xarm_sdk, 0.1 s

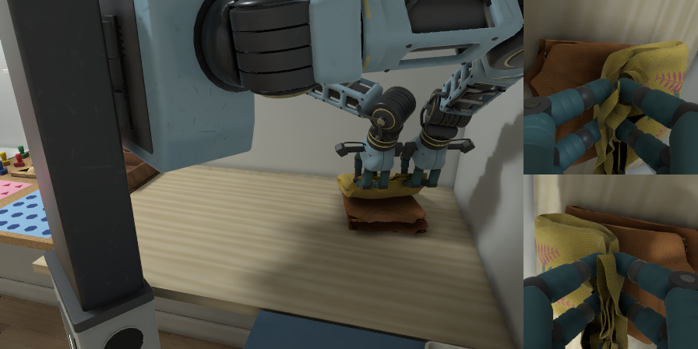R 578 -119 112, 29 40 -87, -51 -70 -49, 0, tips 18 -9 129, 19 7 128, -19 8 129, -19 -9 129. L 489 -55 112, 29 40 -87, 51 71 49, 0, tips 18 10 128, 19 -6 126, -19 -9 128, -19 8 129. Base. Camera -195 -556 465, 56 74 -38, 79 -61 -2
right.set_servo_cartesian([577.6, -118.9, 112.0, -150.4, -0.1, -35.9])
right.set_gripper_position(0)
right.move_thumb(18.3, -9.2, 128.5)
right.move_index(18.6, 6.9, 128.1)
right.move_middle(-18.6, 8.0, 128.5)
right.move_ring(-18.6, -8.9, 129.1)
left.set_servo_cartesian([489.5, -54.9, 111.5, 150.6, 0.0, 144.3])
left.set_gripper_position(0)
left.move_thumb(18.3, 10.0, 128.4)
left.move_index(18.6, -5.9, 126.5)
left.move_middle(-18.6, -8.6, 127.8)
left.move_ring(-18.6, 8.2, 128.6)
base.move(0.0, 0.0, 0.0)

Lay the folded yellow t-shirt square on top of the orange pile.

right.set_servo_cartesian([574.3, -123.6, 97.1, -151.0, 0.1, -35.9])
right.move_thumb(18.5, 14.1, 113.4)
right.move_index(18.6, -27.0, 101.9)
right.move_middle(-18.6, -27.1, 101.8)
right.move_ring(-18.6, 26.7, 101.0)
left.set_servo_cartesian([487.1, -59.6, 97.7, 151.1, 0.0, 144.0])
left.move_thumb(18.3, -14.0, 114.2)
left.move_index(18.6, 24.3, 104.5)
left.move_middle(-18.6, 24.0, 103.5)
left.move_ring(-18.6, -26.7, 102.3)
base.move(0.0, -0.1, 0.0)
